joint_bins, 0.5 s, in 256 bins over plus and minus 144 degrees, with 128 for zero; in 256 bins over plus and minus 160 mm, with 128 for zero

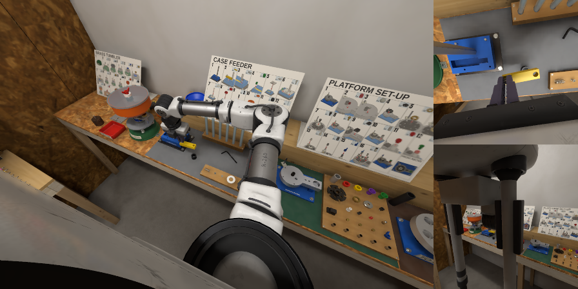R joints 3 92 -97 98 81 -83 93, 647 374 111, 17 1 -98, 4 -100 0, 6. Torso joints 669. Base. Camera 242 29 674, 60 24 -77, 37 -93 0

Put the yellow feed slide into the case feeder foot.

128 128 128 128 128 128 128 11 129 128 128 128
